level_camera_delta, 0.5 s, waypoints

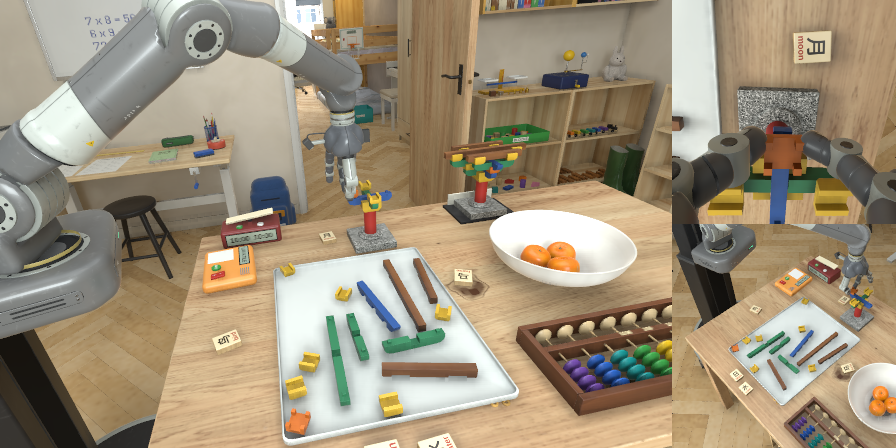R 2 385 963, 1 100 4, -19 -4 98, 24, tips 0 -25 175, 30 98 175, 0 22 178, -30 98 176. Base. Camera 552, -3 45 89, 100 7 0

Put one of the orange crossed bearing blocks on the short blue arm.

R500502499500500500487t500499500i500500500m500500500r500500500 B500500500
